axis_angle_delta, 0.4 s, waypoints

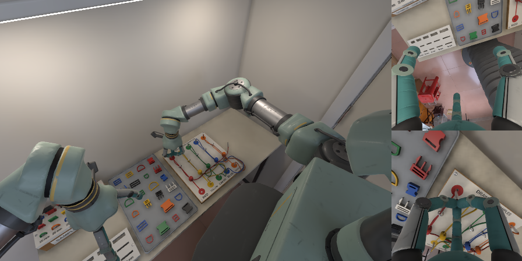R 573 -187 815, 6 3 -100, -12 -99 -3, 0, tips 0 -7 134, 7 5 133, -7 4 134. L 405 172 1070, 0 0 -100, 0 -100 0, 142, tips 0 82 147, 71 -41 147, -71 -41 147. Base. Camera 159 149 1537, 43 -54 -73, -78 -62 -1

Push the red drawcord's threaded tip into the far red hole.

right position: 0.0 -0.1 -0.1; thumb: 0.0 0.4 -0.3; index: -0.6 -0.4 -0.4; middle: 0.6 -0.4 -0.5
left position: 0.0 0.0 0.0
